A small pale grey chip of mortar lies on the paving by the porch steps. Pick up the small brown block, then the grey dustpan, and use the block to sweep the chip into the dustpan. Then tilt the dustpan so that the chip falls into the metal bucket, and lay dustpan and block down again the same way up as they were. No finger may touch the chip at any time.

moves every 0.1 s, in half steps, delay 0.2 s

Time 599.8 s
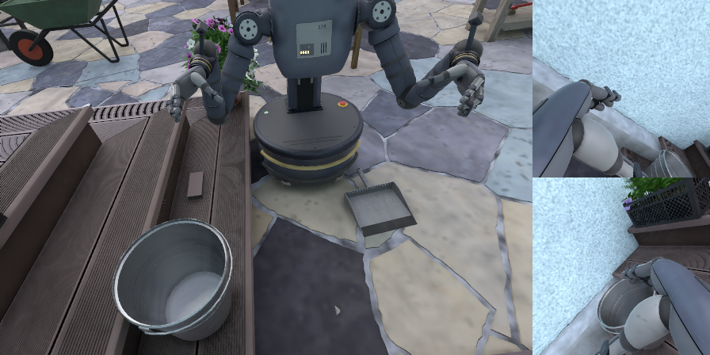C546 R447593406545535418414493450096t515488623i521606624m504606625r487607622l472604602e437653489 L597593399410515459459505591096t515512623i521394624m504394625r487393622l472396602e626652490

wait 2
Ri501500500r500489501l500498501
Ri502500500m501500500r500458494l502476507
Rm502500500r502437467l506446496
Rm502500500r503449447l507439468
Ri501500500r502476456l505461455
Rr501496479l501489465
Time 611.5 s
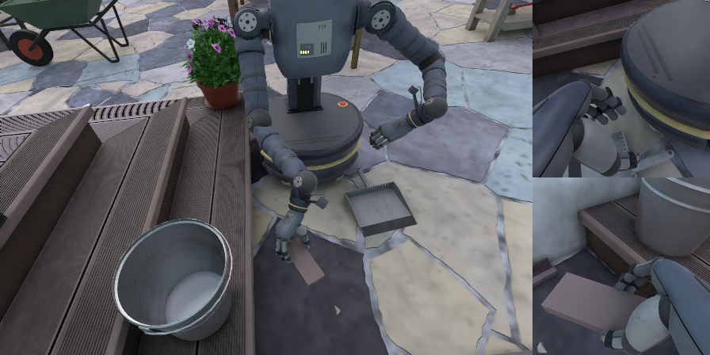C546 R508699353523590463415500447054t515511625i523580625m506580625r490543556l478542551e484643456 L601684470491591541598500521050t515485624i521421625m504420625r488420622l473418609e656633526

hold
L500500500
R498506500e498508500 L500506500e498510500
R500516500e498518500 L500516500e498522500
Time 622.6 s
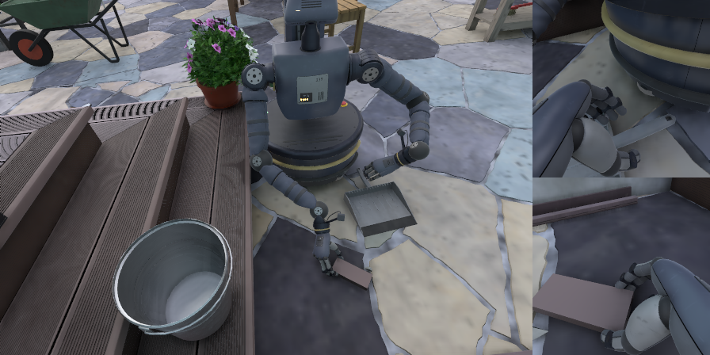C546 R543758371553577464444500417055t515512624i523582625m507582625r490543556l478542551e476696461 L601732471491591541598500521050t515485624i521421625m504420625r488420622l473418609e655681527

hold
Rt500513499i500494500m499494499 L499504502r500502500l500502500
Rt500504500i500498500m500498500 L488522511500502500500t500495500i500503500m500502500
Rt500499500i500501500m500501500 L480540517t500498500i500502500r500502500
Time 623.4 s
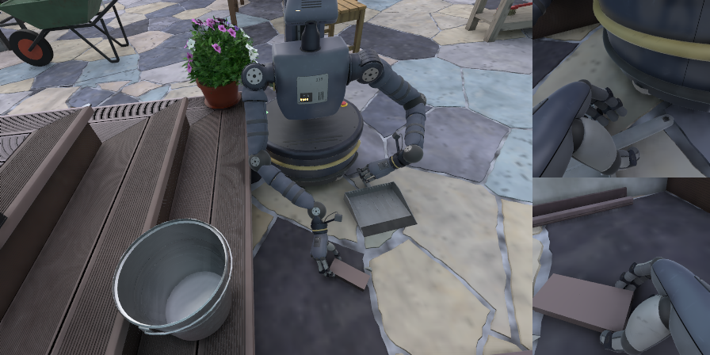C546 R543758371552577464444500417059t515510625i524583625m506583625r490543556l478542551e475696461 L598739474491591542598500520044t515482624i521423625m504422625r488422622l473420609e653684528

R514500490509500512500m500508500r500499503l501498505 L496534516
R514500490509500512500m500507500r500498507l500499504 L497528513
R514500490509500512500r500499504 L498516507
R514500490510498514500r500500504l500500502e536474479 L499506502
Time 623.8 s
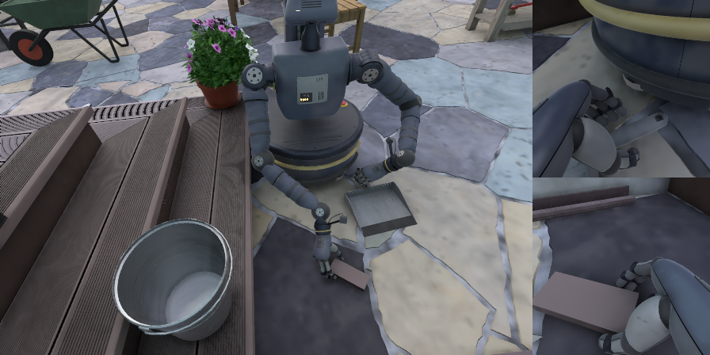C546 R545758370547582467444499417068t515505625i524588625m507588625r490542559l478540553e480694458 L595748478491590542598500520046t515483624i521423625m504422625r488422622l473420609e650687531

R514500490510498514500m499501501r500500502e538472478
R514500490509500512500m499500501r500500502e539474482
Rr500500502l500500502e524484490
R504502499m500498501r500500502
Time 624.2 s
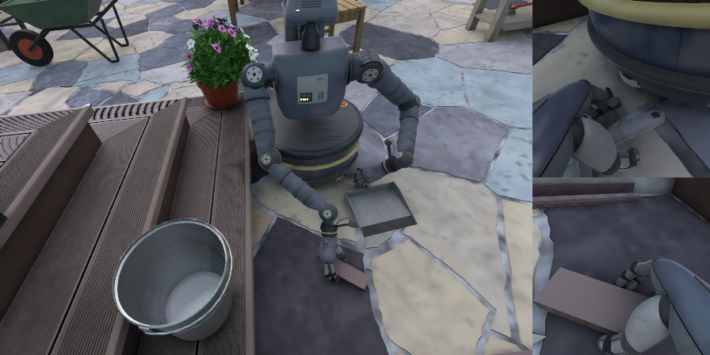C546 R548758368538589474444499417072t515504625i524589625m506593625r490541564l478540557e490688454 L595750479491591541598500520046t515484624i521423625m504422625r488422622l473420609e650688532

Rr500499501
Rm500497501r500499501l501500501
Rt500504500i500496500m500496500l501499501 Lt500496500i500504500m500504500r500504500l500504500
Ri500495500m500495500 Lt500495500i500505500m500505500r500505500l500505500
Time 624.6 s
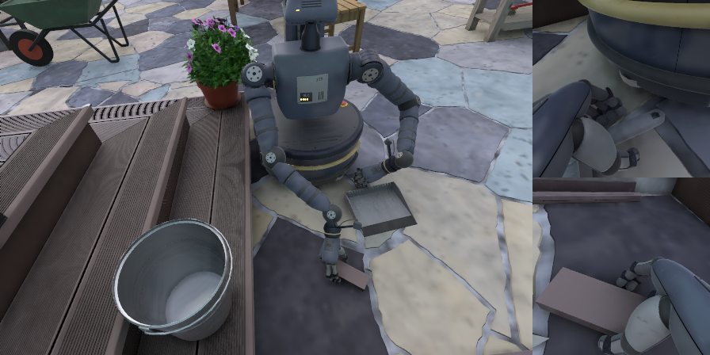C546 R548758367536590475444499417071t515504625i524589625m506592625r490540566l478540559e491687453 L595750479491591541598500520046t515484624i521423625m504422625r488422622l473420609e649687532

R502502501t500504500i500495500 Lt500495500i500505500m500505500r500505500l500505500
Rt500504500i500495500m500495500 Lt500496500i500505500m500505500r500505500l500505500
Rt500504500i500495500m500495500 Lt500496500i500505500m500505500r500505500l500505500
Rt500504500i500495500m500495500 Lt500496500i500505500m500505500r500505500l500505500
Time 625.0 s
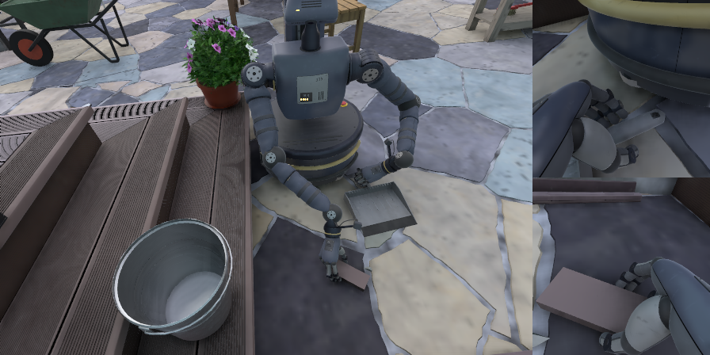C546 R548758367536590475444499417063t515508625i524583625m506589625r490540566l479539559e491687453 L595750479491591541598500520035t515478624i521428625m504428625r488428622l473426609e649687532

Rt500499500i500501500m500495500 Lt500496500i500505500m500505500r500505500l500505500
Ri500501500m500495500 Lt500496500i500505500m500505500r500505500l500505500
Rm500495500 Lt500495500i500505500m500505500r500505500l500505500
Rm500495500 Lt500495500i500505500m500505500r500505500l500505500
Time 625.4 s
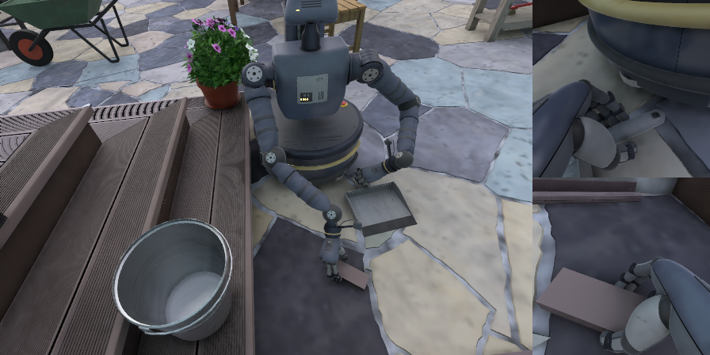C546 R549758367536590475444499417060t515509625i524583625m507585625r490540566l479539559e491687453 L595750479491591541598500520024t515474625i521435625m504435625r488434622l472432609e650687532

Rm500495500 Lt500495500i500505500m500506500r500505500l500505500
Rm499495500 Lt500494498i500503499m500502499r500505500l500505500
Rm499495500 Lt502480494i500508497m500504498r500503499
Rt500506500i500497500m499497499 Lt503468487i499514494m500506496r500505498
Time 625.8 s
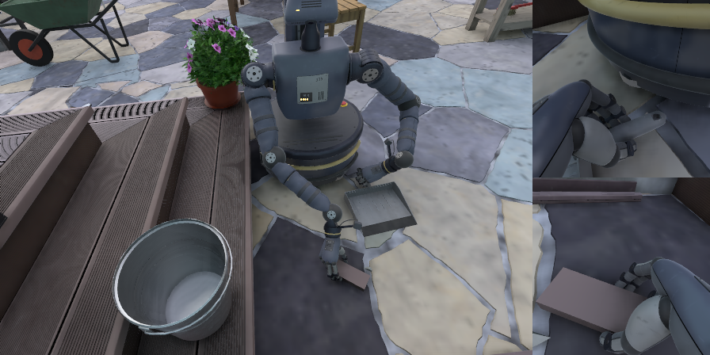C546 R549758367536590475444499417059t515508625i524583625m507582626r490540566l479539559e491687453 L595750479491591541598500520019t515472625i521439626m504439626r488439622l472438609e650687532

Rt501520498i499490499m499491498r500500497l500501498 Lt504466485i499515494m500508496r500506498l501502499
Rt502533494i499484498m499485496l501500497 Lt504466485i499517494m500510496r501505498l501503499
Rt502535493i499483498m499483496r500500497l501500497 Le520482489
Rt502535492i499481497m499480495r500500497l501501498e497496495 Lt503467486l500502500e539460474
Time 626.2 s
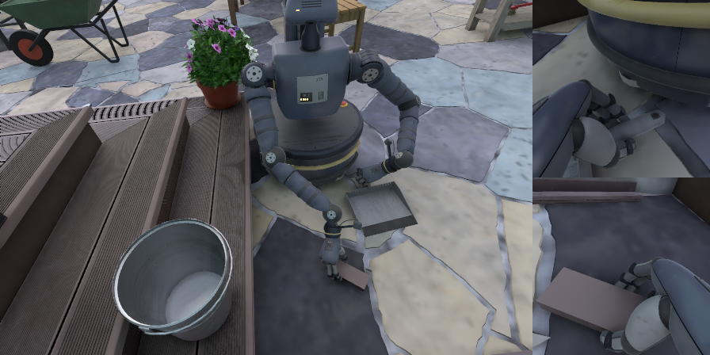C546 R549758367536590475444499417055t515511624i524581625m506581625r490540565l479539558e491687453 L595750479491591541598500520016t515470624i521439625m504438625r487439622l472439609e649687532

Rr500500497l500500498 Li499518493e543452467
Ri498481497r500500497l500500498 Le537454466
Rr500500497l500500498 Le531456466
Le527458467
